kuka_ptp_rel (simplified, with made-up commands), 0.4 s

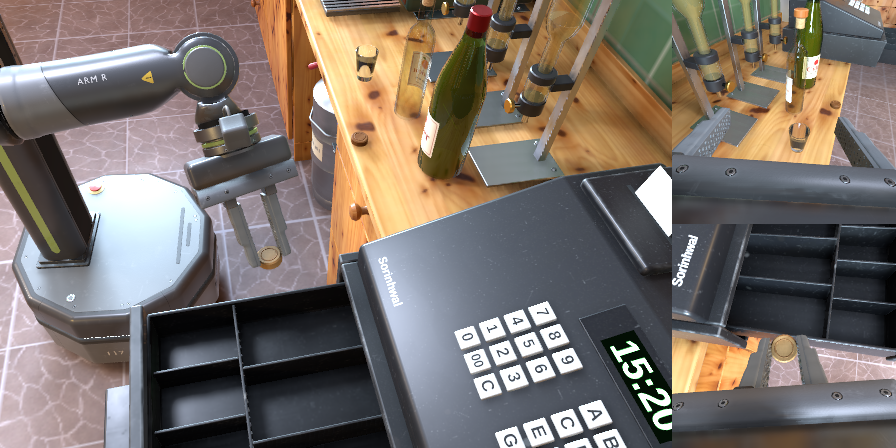R joints -3 48 102 11 -85 -101, 430 -588 120, 25 -57 -78, -93 -35 -5, 26. L joints 20 -4 86 58 -64 113, 602 4 173, 46 -83 -31, -88 -47 -7, 110. Torso joints 841. Camera 444 -969 631, 10 63 -77, 99 -10 5

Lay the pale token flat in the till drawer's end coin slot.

R: PTP_REL {A1 -7.64, A2 8.73, A3 -1.15, A4 6.00, A5 -0.38, A6 11.73}
R: GRIP(0.0)
L: PTP_REL {A1 0.01, A2 0.07, A3 -0.04, A4 0.10, A5 0.01, A6 -0.02}
